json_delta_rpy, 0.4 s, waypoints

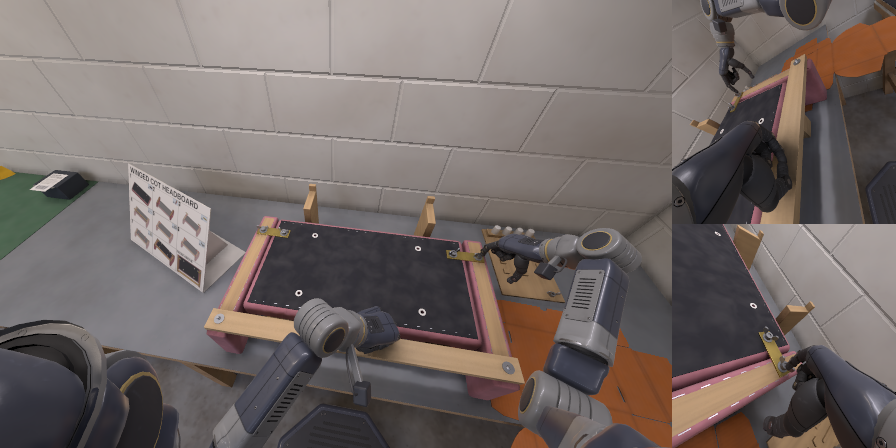R 544 -365 181, 1 0 -100, 81 58 1, 51, tips 15 3 124, 14 96 124, 6 44 74, -10 40 66, -21 39 60. L 293 -52 160, 1 -3 -100, -50 87 -3, 0, tips 17 -41 104, 20 -51 105, 6 -45 63, -10 -43 56, -22 -42 51. Base. Camera 108 13 769, 66 10 -74, 16 -99 0

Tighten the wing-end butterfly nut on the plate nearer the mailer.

{"right": {"position": {"x": 34.0, "y": 26.3, "z": 7.6}, "rotation": {"roll": -0.1, "pitch": 0.8, "yaw": 5.3}, "grip": 0.47, "thumb": {"thumb_x": 0.2, "thumb_y": -0.2, "thumb_z": -0.1}, "index": {"index_x": 1.0, "index_y": -9.4, "index_z": 1.1}, "middle": {"middle_x": 0.0, "middle_y": 0.0, "middle_z": -0.6}, "ring": {"ring_x": -0.4, "ring_y": 0.1, "ring_z": -0.6}, "little": {"little_x": 0.3, "little_y": 0.0, "little_z": -0.5}}, "left": {"position": {"x": 0.9, "y": 1.5, "z": -13.7}, "rotation": {"roll": 1.5, "pitch": 0.4, "yaw": 0.3}, "grip": 0.01, "thumb": {"thumb_x": 3.0, "thumb_y": -13.9, "thumb_z": -7.8}, "index": {"index_x": 3.0, "index_y": 12.2, "index_z": -6.8}, "middle": {"middle_x": 0.0, "middle_y": -1.0, "middle_z": -3.0}, "ring": {"ring_x": 0.0, "ring_y": -1.0, "ring_z": -2.0}, "little": {"little_x": 0.0, "little_y": -1.0, "little_z": -2.0}}, "base": {"forward": 0.0, "left": 0.0, "turn_left": -0.1}}
